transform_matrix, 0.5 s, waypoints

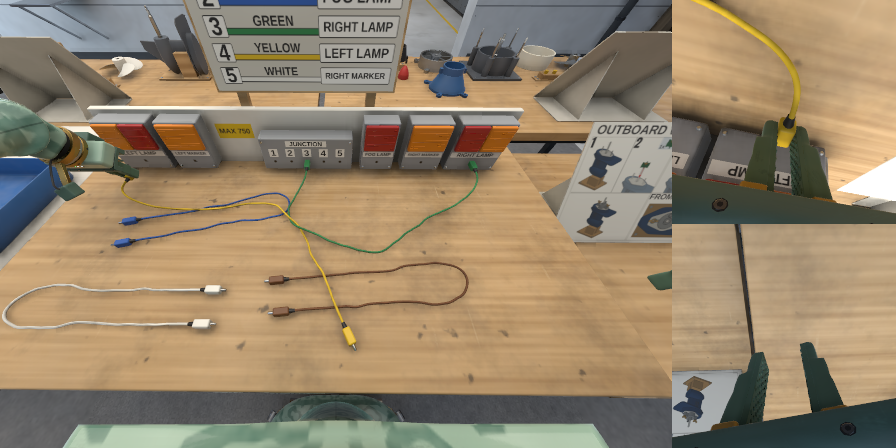R 323 -468 125, 14 3 -99, -20 98 0, 30. L 628 500 48, 50 0 -87, 0 100 0, 13. Base. Head 0 53. Camera 191 0 428, 60 0 -80, 0 -100 0
right matrix: -0.969 -0.201 0.143 0.323 -0.200 0.980 0.025 -0.468 -0.145 -0.004 -0.989 0.125; gripper: 0.030
left matrix: -0.867 0.001 0.498 0.628 0.001 1.000 0.001 0.500 -0.498 0.002 -0.867 0.048; gripper: 0.013
base: 0.000 0.000 0.000
head: -0.001 0.931

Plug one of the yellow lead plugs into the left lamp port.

right matrix: -0.969 -0.201 0.142 0.323 -0.200 0.980 0.025 -0.468 -0.145 -0.004 -0.989 0.125
left matrix: -0.867 0.002 0.499 0.644 0.002 1.000 0.000 0.499 -0.499 0.001 -0.867 0.044; gripper: 0.000
